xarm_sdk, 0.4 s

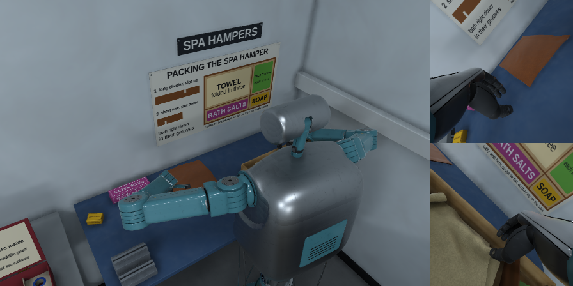R 521 -386 87, 14 2 -99, 98 15 14, 32, tips 15 24 124, 21 70 125, 4 70 125. L 437 332 122, -1 0 -100, -99 15 1, 30, tips 15 -24 125, 21 -69 125, 4 -70 125. Base. Camera -557 628 1200, 70 -38 -60, -46 -89 2
right.set_servo_cartesian([520.9, -386.2, 86.9, 171.7, 0.0, 98.6])
right.set_gripper_position(280)
right.move_thumb(15.4, 23.5, 124.2)
right.move_index(20.9, 70.0, 125.2)
right.move_middle(4.0, 70.4, 125.1)
left.set_servo_cartesian([436.6, 331.8, 121.9, 179.5, 0.1, -98.6])
left.set_gripper_position(268)
left.move_thumb(15.0, -24.2, 124.5)
left.move_index(20.9, -69.3, 125.2)
left.move_middle(4.0, -69.7, 125.0)
base.move(0.0, 0.0, 0.0)

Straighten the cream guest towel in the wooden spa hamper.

right.set_servo_cartesian([522.0, -383.6, 50.6, 171.6, 0.0, 98.6])
right.set_gripper_position(284)
right.move_thumb(15.6, 23.2, 124.3)
right.move_index(20.9, 70.6, 124.9)
right.move_middle(4.0, 71.0, 125.1)
left.move_thumb(14.7, -24.1, 124.0)
left.move_middle(4.0, -69.8, 124.9)
base.move(-0.1, -0.2, 0.0)
